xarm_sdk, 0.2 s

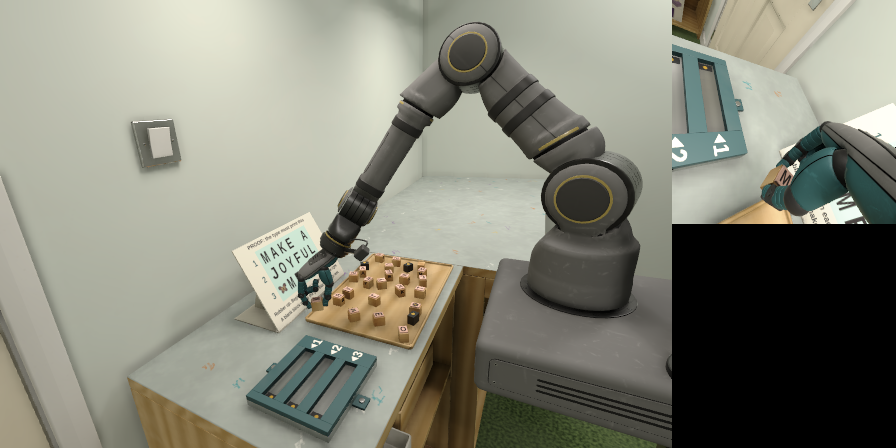R 498 74 73, -4 -3 -100, 82 57 -5, 9, tips 13 25 104, 13 56 105, 5 37 56. Base. Camera 126 595 452, 49 -81 -31, -87 -49 -7
arm.set_servo_cartesian([497.9, 74.3, 73.3, -177.0, -0.1, 124.7])
arm.set_gripper_position(99)
arm.move_thumb(13.0, 24.5, 104.2)
arm.move_index(12.5, 56.2, 104.9)
arm.move_middle(5.5, 36.7, 55.6)
base.move(0.0, 0.0, 0.0)

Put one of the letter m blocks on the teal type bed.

arm.set_servo_cartesian([482.4, 133.6, 73.4, -174.4, 0.1, 103.8])
arm.set_gripper_position(0)
arm.move_thumb(13.8, 34.3, 101.5)
arm.move_index(14.5, 45.8, 102.1)
arm.move_middle(5.5, 36.7, 54.5)
base.move(-0.1, 0.0, 0.0)
